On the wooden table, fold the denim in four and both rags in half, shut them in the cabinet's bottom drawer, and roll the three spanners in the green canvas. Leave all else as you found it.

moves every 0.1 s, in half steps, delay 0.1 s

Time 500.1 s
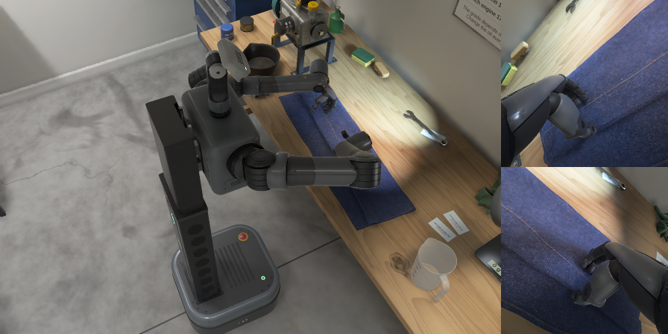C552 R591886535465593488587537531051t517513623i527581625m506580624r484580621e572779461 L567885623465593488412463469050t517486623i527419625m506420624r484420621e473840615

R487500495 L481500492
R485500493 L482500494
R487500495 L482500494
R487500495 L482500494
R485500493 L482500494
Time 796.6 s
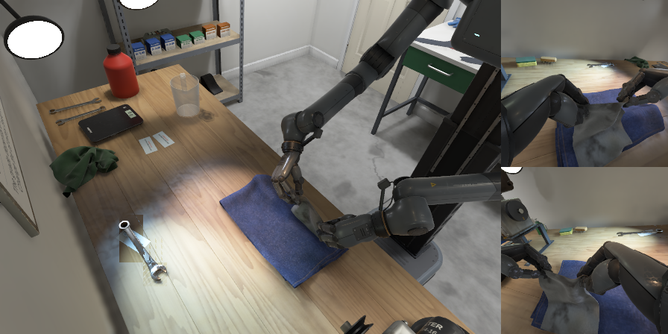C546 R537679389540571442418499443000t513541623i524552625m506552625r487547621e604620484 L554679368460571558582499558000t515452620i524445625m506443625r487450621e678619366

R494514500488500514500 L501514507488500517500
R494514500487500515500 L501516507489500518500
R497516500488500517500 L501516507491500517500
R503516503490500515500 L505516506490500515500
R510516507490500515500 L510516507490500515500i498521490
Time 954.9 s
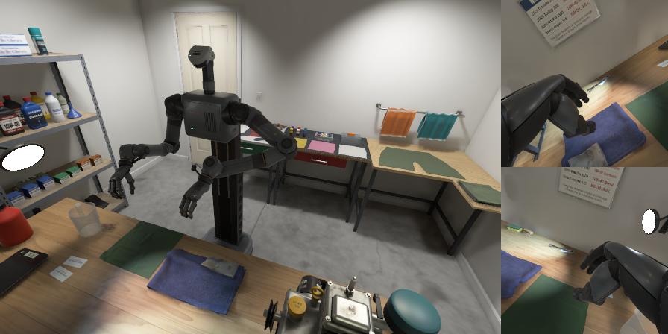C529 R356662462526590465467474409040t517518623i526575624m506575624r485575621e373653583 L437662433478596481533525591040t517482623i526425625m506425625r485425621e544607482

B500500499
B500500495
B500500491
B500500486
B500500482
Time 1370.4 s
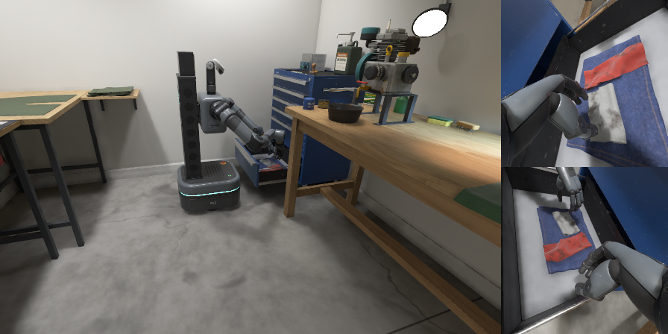C524 R551683713477596485542524587019t517529624i525565625m506565624r486566621e509620622 L538704797504600506420500560055t517489624i527418625m506417624r484417621e450601822

L496496502496468502500
L497496505497468501500
L498494508497466501500
L498496508497466501500t500498500i500502500m500503500r500503500
L499500506498468499500t500497500m500501500
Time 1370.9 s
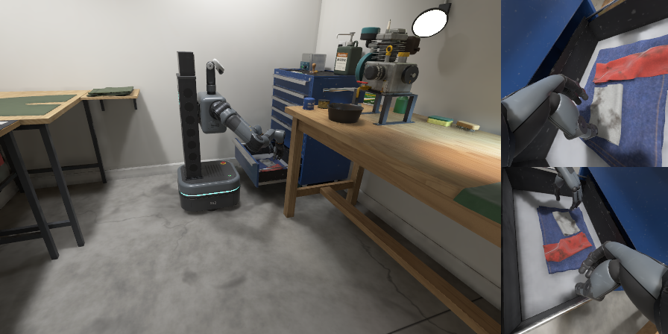C524 R551683713477596485542524587019t517529624i525565625m506565624r486566621e509620622 L538703798501600504406499533055t517489624i527418625m506417624r484417621e441608823

L497504505498468499500t500489499i500507500m500503500r500502500
L497504505498468499500t500499500i500501500m500501500
L498504503500468500500t500492499i500505500m500504500
L498506503500468500500t500504500i500498500m500501500
L497504505498468499500
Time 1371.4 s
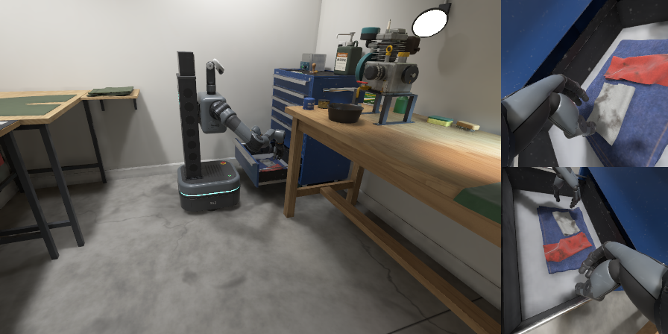C524 R551683713477596485542524587019t517529624i525565625m506565624r486566621e509620622 L537704800500600503400500500043t517482623i526423625m506421625r484420621e432620818

L497504505498468499500m500499500
L498504503498468499500m500499500e493524484
L498506503498468499500
L497506505500470500500
L499504502499482502500
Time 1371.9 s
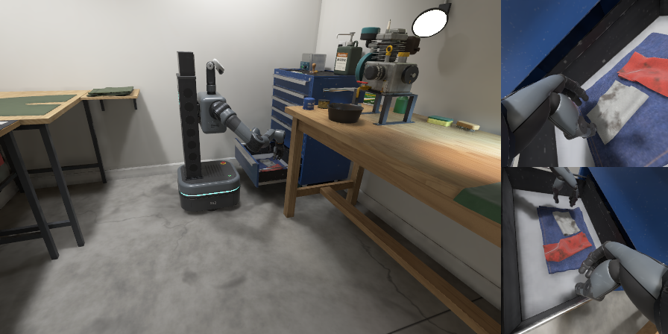C524 R551683713477596485542524587019t517529624i525565625m506565624r486566621e509620622 L536705801500600501404500473049t517486623i527421625m506420625r484420621e430626814

hold
L500498500500500500500
hold
L500500500
L501500498e512480514
Le523460528
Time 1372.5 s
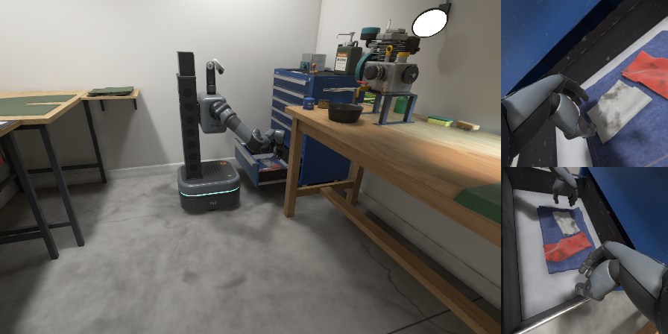C524 R551683713477596485542524587019t517529624i525565625m506565624r486566621e509620622 L536706801499600500405499468049t517486623i527421625m506420625r484420621e431626814

Le528452531
Le529452526
Le531452523
Le531454518
Le531456514
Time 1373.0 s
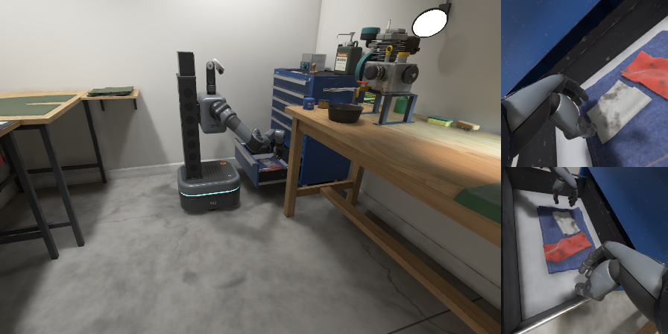C524 R551683713477596485542524587019t517529624i525565625m506565624r486566621e509620622 L536705801499600501405500468049t517486623i527421625m506420625r484420621e437616820

Le532456512
Le530462508
hold
hold
L500500500
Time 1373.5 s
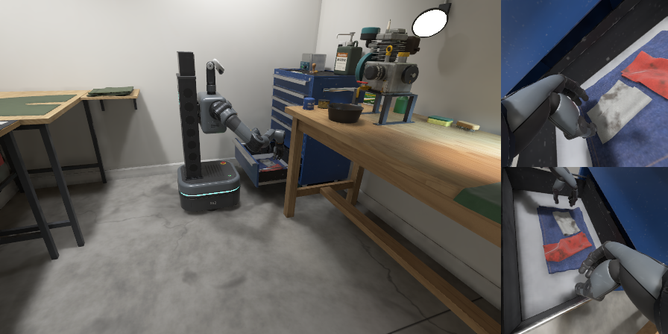C524 R551683713477596485542524587019t517529624i525565625m506565624r486566621e509620622 L536705801499600501405499468049t517486623i527421625m506420625r484420621e444606822

hold
hold
Le509490501
Le520476502
Le531464502
L501500498e532464500
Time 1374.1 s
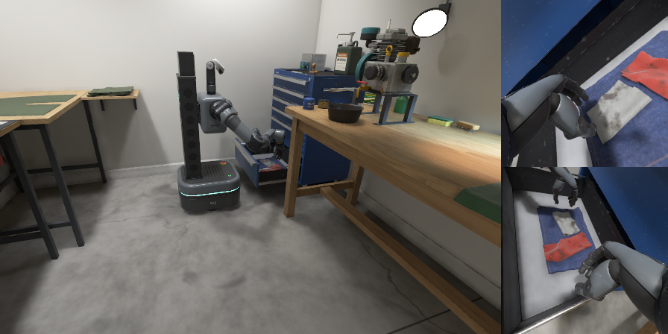C524 R551683713477596485542524587019t517529624i525565625m506565624r486566621e509620622 L536705801499600501405499468049t517486623i527421625m506420625r484420621e448602823

Le534464497
Le533462496
Le535466493
Le533468492
Le526476492
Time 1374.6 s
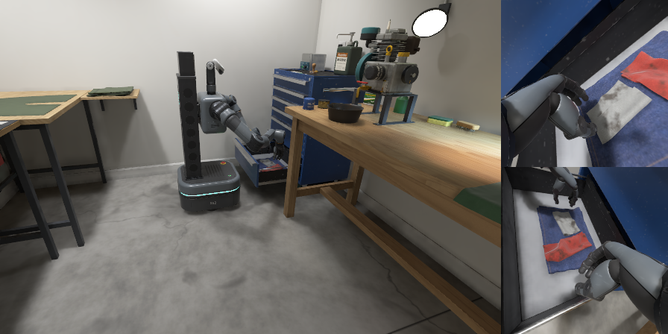C524 R551683713477596485542524587019t517529624i525565625m506565624r486566621e509620622 L536705801499600501405499468049t517486623i527421625m506420625r484420621e457593821

hold
hold
hold
L498518499
L498536499498500499500
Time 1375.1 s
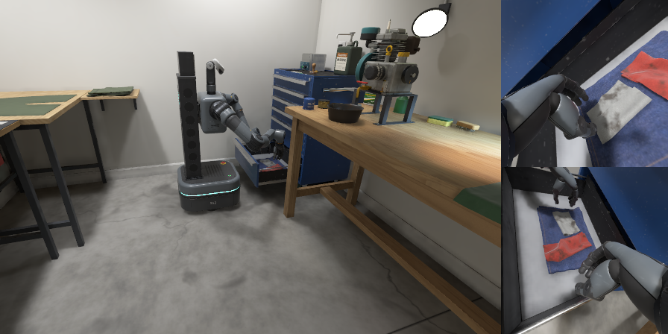C524 R551683713477596485542524587019t517529624i525565625m506565624r486566621e509620622 L536705801499600501405499468049t517486623i527421625m506420625r484420621e458591821

L497546501
L497544501
L498542499e504538486
L498542499e504534486
L500526500499500497500e501522491
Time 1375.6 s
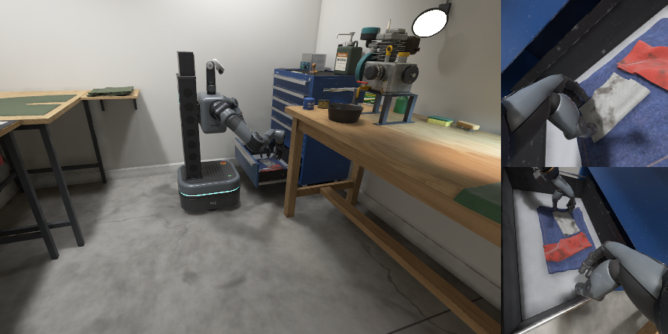C524 R551683713477596485542524587019t517529624i525565625m506565624r486566621e509620622 L536717801499600500405499468049t517486623i527421625m506420625r484420621e458601818

Le499508497
hold
hold
hold
L500502500
L500504500
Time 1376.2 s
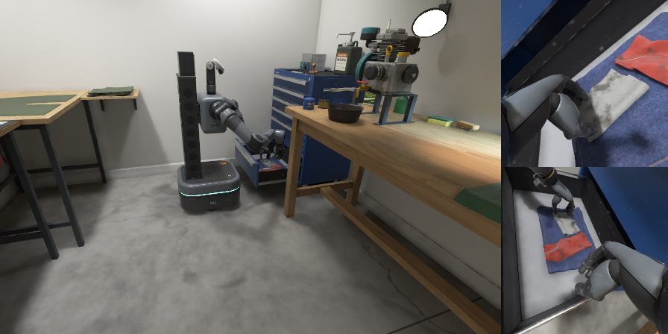C524 R551683713477596485542524587019t517529624i525565625m506565624r486566621e509620622 L536720801500600500405500468049t517486623i527421625m506420625r484420621e459604817

L500506500
L500506500
L498506499
L500506500
L499506502502500501500
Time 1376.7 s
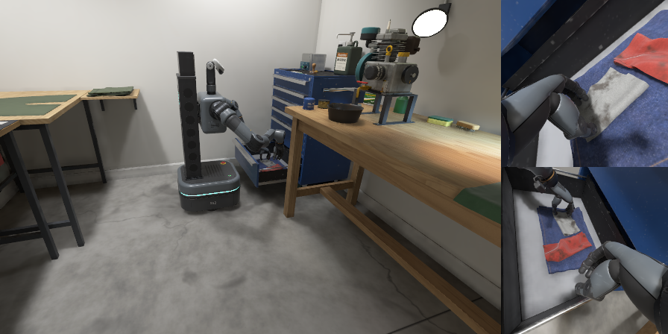C524 R551683713477596485542524587019t517529624i525565625m506565624r486566621e509620622 L536722801500600499405500468049t517486623i527421625m506420625r484420621e459606816

L499506502
L500506500
L501506498
L501506498
L500506500
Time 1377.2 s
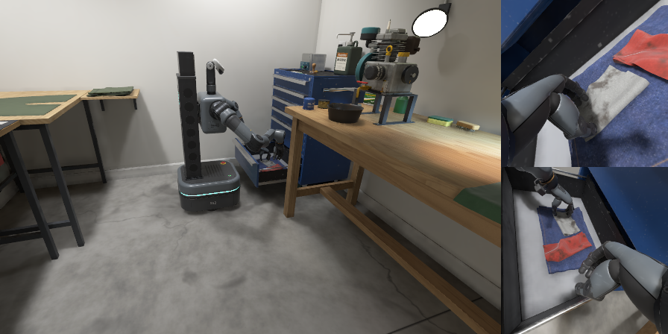C524 R551683713477596485542524587019t517529624i525565625m506565624r486566621e509620622 L536723801500600500405500468049t517486623i527421625m506420625r484420621e459607815

L499506502
L500506500
L500506500
L500506500
L500506500
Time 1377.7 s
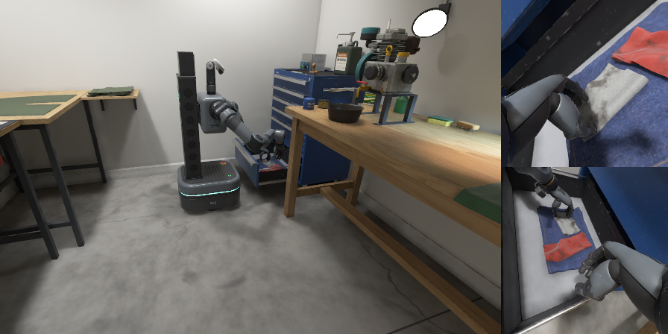C524 R551683713477596485542524587019t517529624i525565625m506565624r486566621e509620622 L536725801500600500405500468049t517486623i527421625m506420625r484420621e459608814

L500506500
L500506500
L500500500i500499500
hold
hold
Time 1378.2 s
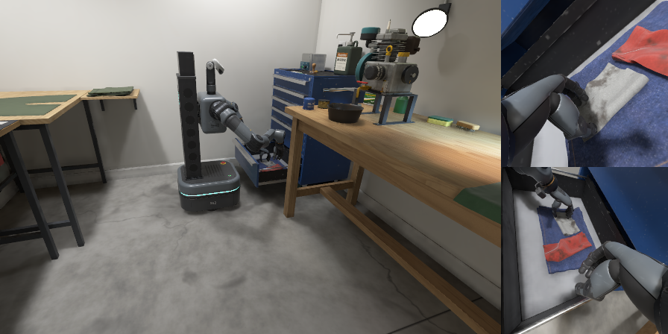C524 R551683713477596485542524587019t517529624i525565625m506565624r486566621e509620622 L536726801500600500405500468050t517486623i527421625m506420624r484420621e459609814

Lt499500500
hold
Lm500499500
hold
Lt500503500i500497499m500497500r500498500
L502502501i500497500
L503502502t500506501i501495500m500495501r500496500
L504502500t500505500i500497500m500495500
L504502500t500506500i500496500m500494500r500496500
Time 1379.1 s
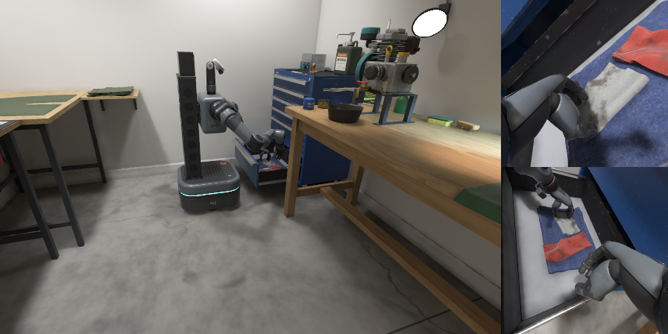C524 R551683713477596485542524587019t517529624i525565625m506565624r486566621e509620622 L536726801500600500405500468056t517489624i527417625m506417625r484417621e459609814

L503502502t500506500i500496500m500494500
L503502502t500507499i500496500m500493500r500496500
L504502500t500507499
L504502500t500507499i500497500m500494500r500496500
L503502502t500506500m500495500
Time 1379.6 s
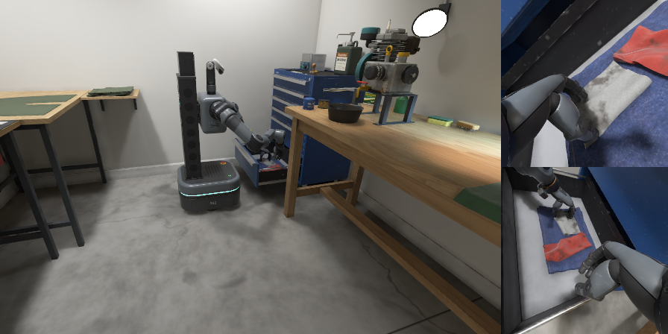C524 R551683713477596485542524587019t517529624i525565625m506565624r486566621e509620622 L537726801500600500405500468069t517497623i527412625m506410624r484412621e460610813

L503502502t500506500i500495500m500493500r500496500
L503502502
L503502502i500496500
Lt500501500
Lt500497501i500501501m500500501r500503500
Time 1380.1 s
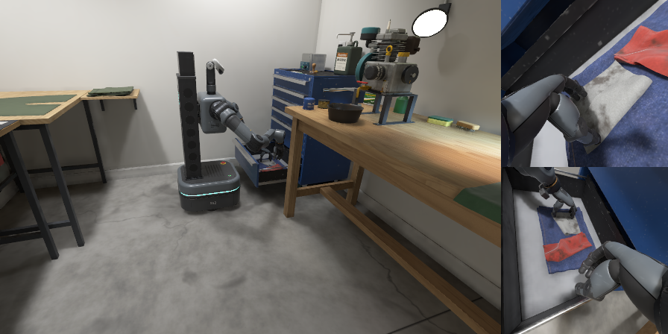C524 R551683713477596485542524587019t517529624i525565625m506565624r486566621e509620622 L538726802500600500405500468080t517502623i528408625m506404624r483408621e460610813

L500502500t500490501i500505500m500503500r500505500
Lt501484501i499509500m500505500
Lt501478500i499512500m500507500
Lm500507500r500502500
Lt501490499m500506500r500505500
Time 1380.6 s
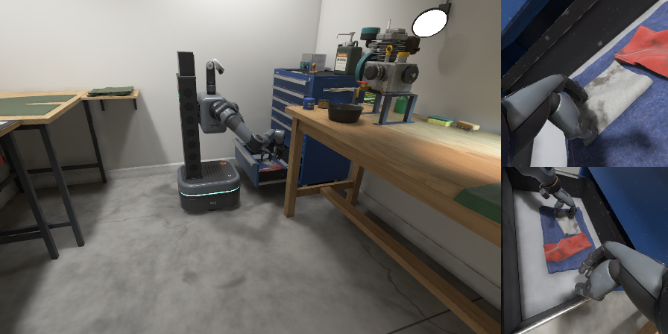C524 R551683713477596485542524587019t517529624i525565625m506565624r486566621e509620622 L538726802500600500405500468055t517486624i527418625m506410624r484413621e460610813

Li500505499m500506500r501508500
Lm500506500r501509500
Lt500499500m500505500r501507500
Li500502500m500504500r500505500
Lt499500500m500503500r500504500
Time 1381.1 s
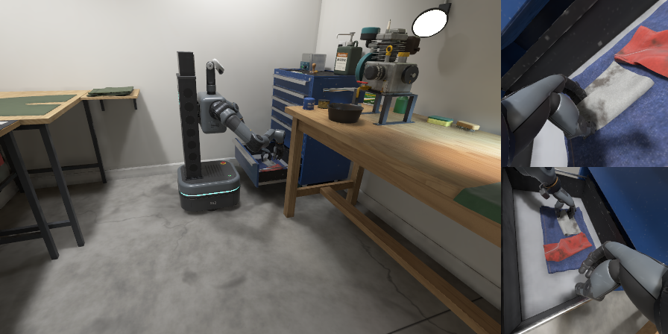C524 R551683713477596485542524587019t517529624i525565625m506565624r486566621e509620622 L538726802500600500405500468048t517484623i526422624m506416624r485423621e460610813

hold
L500500500m500502500r500502500
L500494500m500502500
L499484502t501500500r500501500
L499476502r500501500
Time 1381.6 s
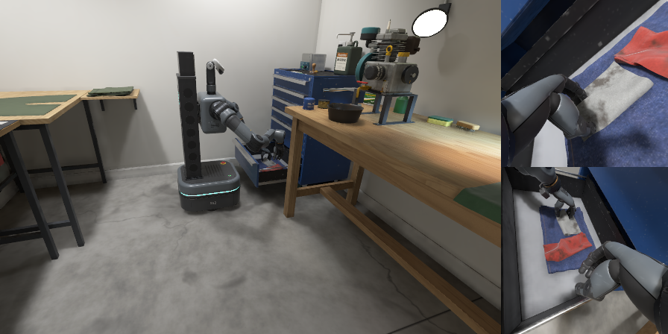C524 R551683713477596485542524587019t517529624i525565625m506565624r486566621e509620622 L538725802500600500405500468046t516484623i526423624m506419624r485426621e460609813

L500472500t501505500i500495500m500499500r499492500
L501472498t500510500i501489500m500493500r499486500
L500472500t500506501i500496501m500496501r499491500
L498482492t500497500i500502500m500501500r500504500
L498490480t501483498i499511499m500507499
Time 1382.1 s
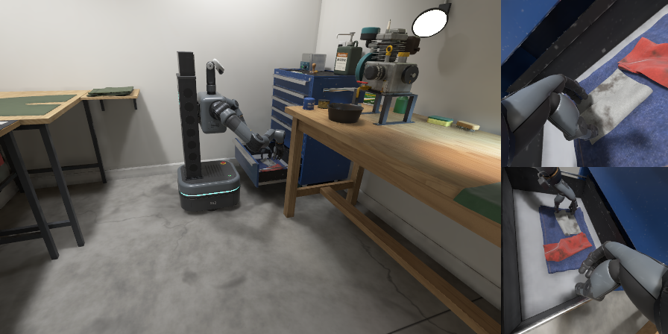C524 R551683713477596485542524587019t517529624i525565625m506565624r486566621e509620622 L538718802500600500405500468059t517491624i527416625m506415625r484416621e459603816

L496496475t500497500i500501500m500503500r500502500
L496496472t500497500i500503500m500505500r500502500e512492495
L496496472t500496500i500504500m500502500
L497496473t500501500i500501500m500501500r500501500
L496498475t500498500i500502500m500501500r500501500
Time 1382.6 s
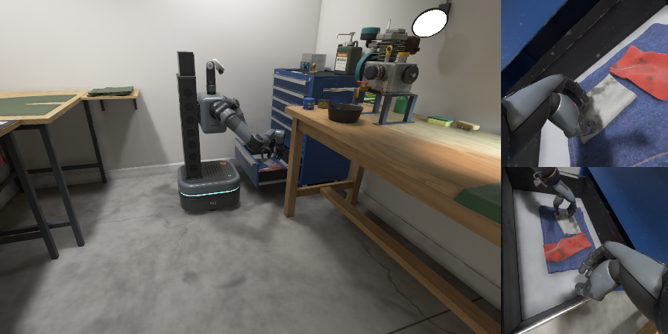C524 R551683713477596485542524587019t517529624i525565625m506565624r486566621e509620622 L537716794500600500405500468040t517480623i526425625m506422624r485423621e461601816

L497496473t499503500i500499500m500502500
L496494472
L496496472
L497498482
hold
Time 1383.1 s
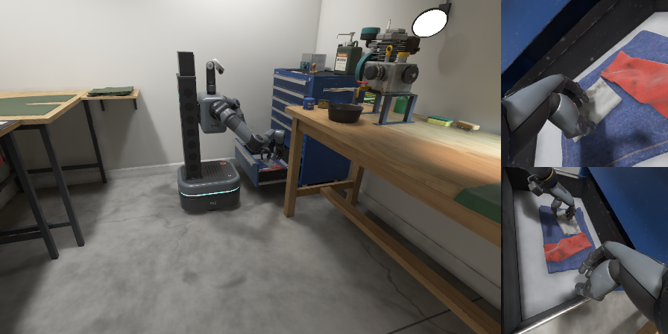C524 R551683713477596485542524587019t517529624i525565625m506565624r486566621e509620622 L536715787500600500405500468042t517482623i526424625m506424624r485423621e462602815

L501498498
hold
L500500500
hold
L500504500500498500500
L499516497499496497500
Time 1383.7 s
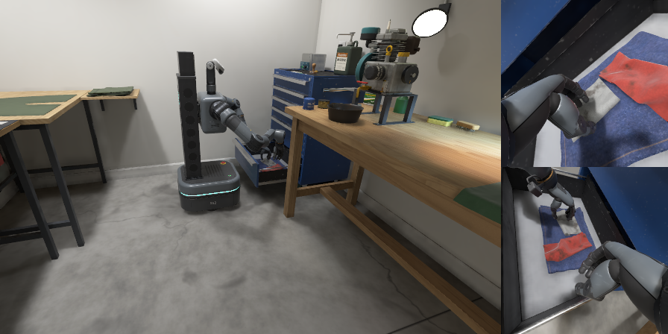C524 R551683713477596485542524587019t517529624i525565625m506565624r486566621e509620622 L536715787500600500405500468042t517483623i526424625m506424624r485423621e463602815

L499530495500496496500
L497534494502496497500e502530485
L499528495502496497500e504524486
L499516497
hold
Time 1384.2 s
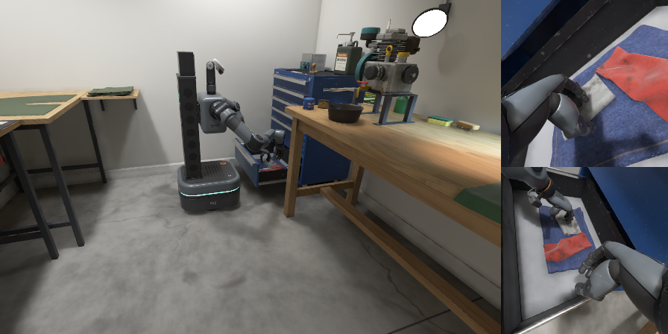C524 R551683713477596485542524587019t517529624i525565625m506565624r486566621e509620622 L536722786503600501407503465042t517483623i526424625m506424624r485423621e463608812

hold
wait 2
L500502500
L500504500
L500504500
L500504500
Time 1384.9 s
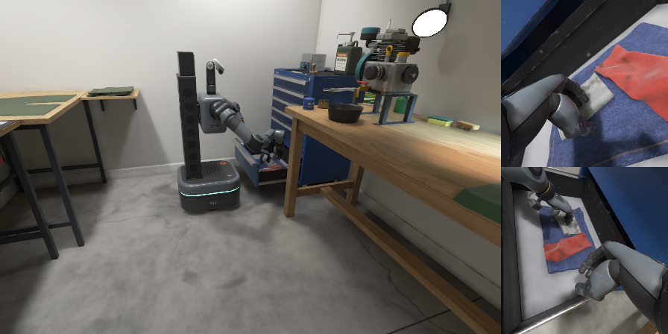C524 R551683713477596485542524587019t517529624i525565625m506565624r486566621e509620622 L536723786503600501407503464042t517483623i526424625m506424624r485423621e463609812

L500504500
L500504500
L500504500
L500506500
L500506500r500501500
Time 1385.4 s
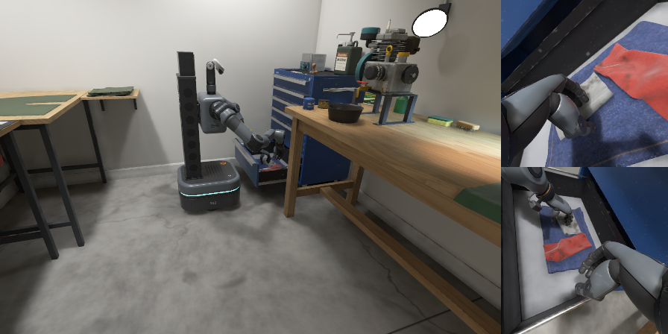C524 R551683713477596485542524587019t517529624i525565625m506565624r486566621e509620622 L536724786503600501407503464042t517483623i526424625m506424624r485423621e463610811

L498506499
L500500500
hold
L500498500
Lr500500499
hold
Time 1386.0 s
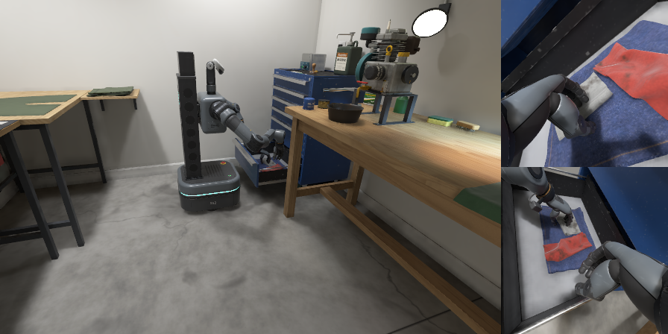C524 R551683713477596485542524587019t517529624i525565625m506565624r486566621e509620622 L536725786503600501407503464042t517483623i526424625m506424624r485424620e462610811

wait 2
L502500501t500502500i500498500m500498500r500498501
Lt500503500i500497500m500497500r500497501
L503500502t500503500i500497500m500497500r500497501
L503500502t500503500i500497500m500498500r500498500
L504498500t500503500i500497500m500497500r500497500
L504498500
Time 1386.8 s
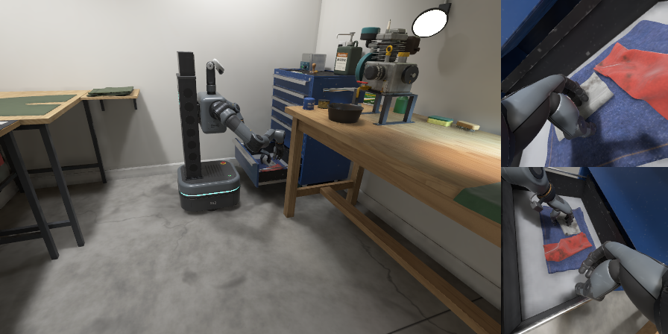C524 R551683713477596485542524587019t517529624i525565625m506565624r486566621e509620622 L537725786503600501407503464048t516485623i526421625m506421624r485421621e463610811

L505500503t500504500i500497500m500496500r500496500
L505500503t500502500m500498500r500498500
L503500502t500504500i500496500m500496500r500496500
L504500500t500502500i500498500m500498500r500498500
L503500502t500504500i500496500m500496500r500496500
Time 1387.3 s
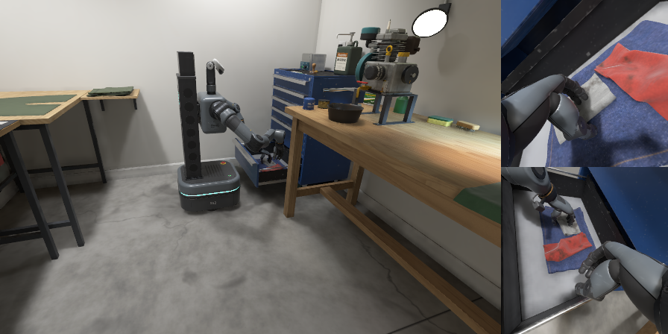C524 R551683713477596485542524587019t517529624i525565625m506565624r486566621e509620622 L538725786503600501407503464056t516489623i527417625m506417624r484417621e463611810

L503500502t500502500i500498500m500498500r500498500
L503498502t501505500i500496500m500496500r500496500
L504498500
hold
Lt500501500i500499500
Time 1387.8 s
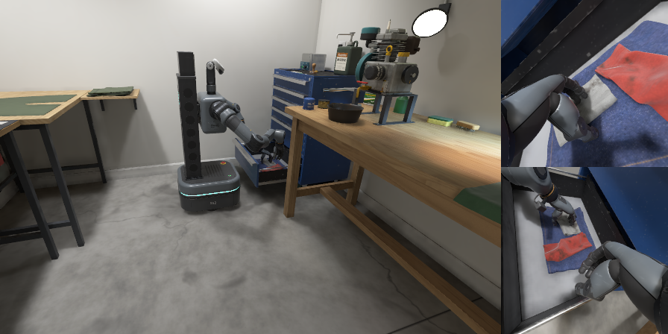C524 R551683713477596485542524587019t517529624i525565625m506565624r486566621e509620622 L539724787503600501407503464066t517495623i527412625m506412624r484412621e463611810

hold
hold
L504490500499498502500t500498500i500501500r500504500
L507480500t500491500i500505500m500502500
L510476499498498503500t500497500i500503500r500501500
L509478496t500494500i500503500m500502500r500504500
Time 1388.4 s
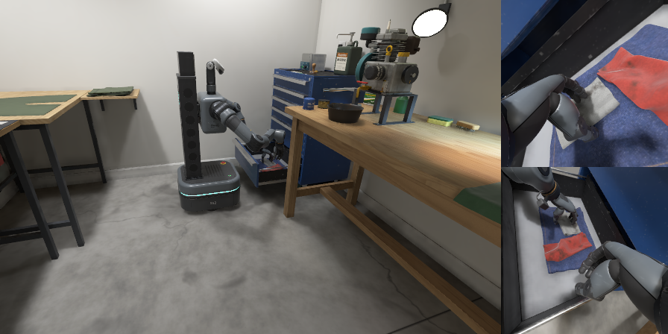C524 R551683713477596485542524587019t517529624i525565625m506565624r486566621e509620622 L540722787502600500407502463062t517491623i527414625m506412624r484414621e464609811

L515484495t501485499i499509500m500506500
L517494494t500498500i500503500m500505500
L521496492t500493500i500505500m500503500
L518496492t499506500i500498500m500501500
L512502495e513498489
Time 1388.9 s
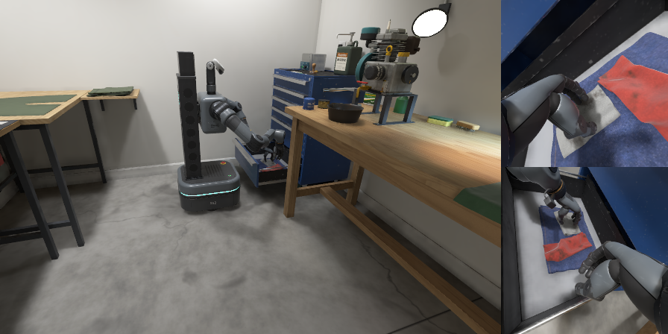C524 R551683713477596485542524587019t517529624i525565625m506565624r486566621e509620622 L545719785501600500407501463048t517483623i527420625m506417624r484418621e467607810

L505510499e511502490
L500514500e504508493
L499514502t500501500e499510495
L500512500e499510495
L498512499e499510495
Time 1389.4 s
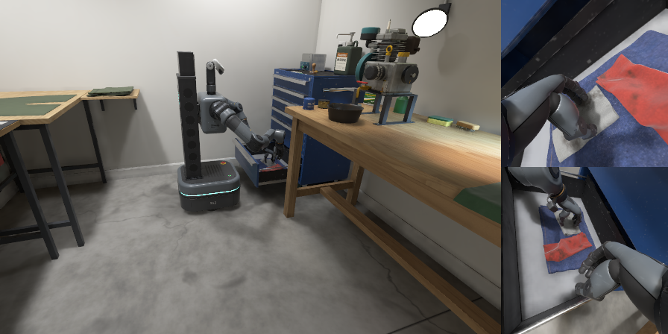C524 R551683713477596485542524587019t517529624i525565625m506565624r486566621e509620622 L546722785501600500407501463053t517488623i527419625m506418624r484418621e469608807

L500512500e499510495
L500512500e500510493
L500512500e500512493
L500512500e499510495
Le499508497
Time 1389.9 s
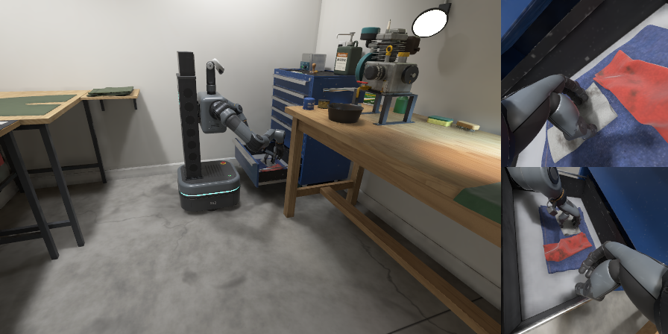C524 R551683713477596485542524587019t517529624i525565625m506565624r486566621e509620622 L546725785501600500407501463054t517488623i527419625m506418624r484418621e468611806

L500502500
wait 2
Lt500502500i500498500m500499500r500498500
hold
L502502501
Lm500499500
L500502500t500503500i500497500m500498500r500498500
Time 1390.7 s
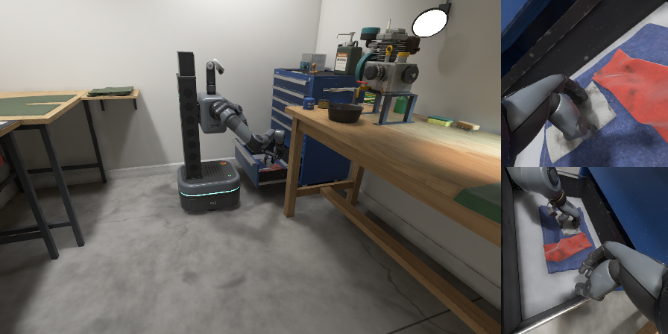C524 R551683713477596485542524587019t517529624i525565625m506565624r486566621e509620622 L546726785501600500407501463056t517489623i527417625m506417624r484416621e468612805

Lm500497500
Lt500503500i500497500m500497500
L500502500i500497500m500497500
Lt501503501i500496500m500496501r500498500
L500502500t501504501i500496500
Li500496500m500496501
Lm500497500
L500504500499500502500t500504500i500497500m500495500r500498500
